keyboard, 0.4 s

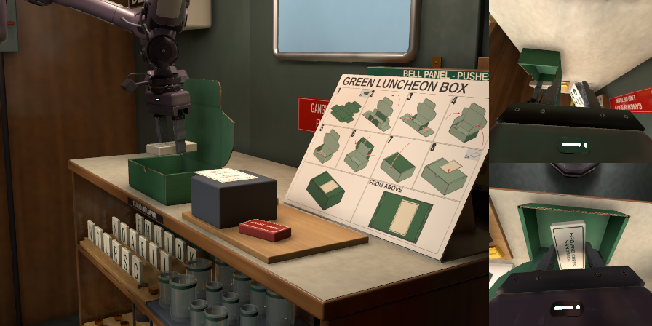R -159 203 1319, 8 99 7, -65 0 76, 55. L -172 147 1562, 36 72 -60, 86 0 52, 43. Base. Camera 1161, 0 18 98, 100 0 0

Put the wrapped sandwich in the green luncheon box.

R> a23 f8 w45 e9 x2
